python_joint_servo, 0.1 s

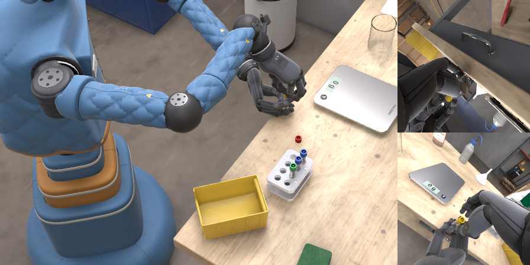R joints 103 34 -92 88 57 -93 93, 647 -237 86, 1 0 -100, 76 -65 0, 30, tips 17 24 123, 26 70 124, 6 71 124, -13 40 67. L joints 82 -7 -97 54 -2 1 -22, 659 -237 30, 88 -48 -3, 46 82 33, 0, tips 27 -50 119, 25 -60 123, 6 -33 82, -13 -48 117. Torso joints 304. Camera 315 -1375 1409, 5 62 -78, 98 -17 -7
right.servo_j([1.801, 0.588, -1.610, 1.532, 1.001, -1.629, 1.628])
right.gripper.move(0.030)
right.move_thumb(0.017, 0.024, 0.123)
right.move_index(0.026, 0.070, 0.124)
right.move_middle(0.006, 0.071, 0.124)
right.move_ring(-0.013, 0.040, 0.067)
left.servo_j([1.438, -0.126, -1.696, 0.936, -0.042, 0.024, -0.378])
left.gripper.move(0.000)
left.move_thumb(0.027, -0.050, 0.119)
left.move_index(0.025, -0.060, 0.123)
left.move_middle(0.006, -0.033, 0.082)
left.move_ring(-0.013, -0.048, 0.117)
torso.move(0.304)

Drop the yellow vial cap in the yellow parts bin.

right.servo_j([1.797, 0.501, -1.611, 1.428, 1.020, -1.763, 1.800])
right.move_thumb(0.017, 0.023, 0.123)
right.move_index(0.025, 0.070, 0.124)
right.move_middle(0.006, 0.071, 0.125)
left.servo_j([1.438, -0.126, -1.697, 0.937, -0.042, 0.022, -0.378])
left.move_thumb(0.026, -0.065, 0.110)
left.move_index(0.024, -0.048, 0.118)
left.move_middle(0.006, -0.038, 0.092)
left.move_ring(-0.012, -0.039, 0.112)
